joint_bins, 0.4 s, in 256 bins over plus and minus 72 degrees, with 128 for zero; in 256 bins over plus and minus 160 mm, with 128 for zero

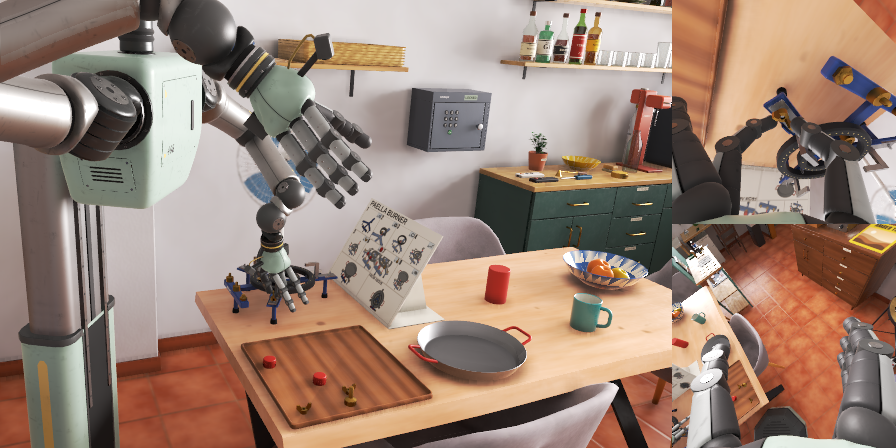R joints 52 104 -16 131 -66 4 -131, 496 -411 641, 79 9 -60, -4 -98 -19, 126, tips 0 -75 145, 23 74 147, 0 74 147, -23 74 147. L joints 25 70 -70 123 -75 -48 101, 258 382 104, 1 24 -97, -80 59 14, 15, tips 0 17 144, 23 -102 130, 0 -15 146, -23 -103 129. Torso joints 886. Base. Camera 538 -1171 789, -7 95 -29, 99 10 6

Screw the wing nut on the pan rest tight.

128 128 128 128 128 128 128 255 128 128 128 128 128 128 128 128 128 128 128 128 131 128 124 128 129 128 45 32 128 128 128 128 128 128 128 128 128 128 128 128 128 128 128 128
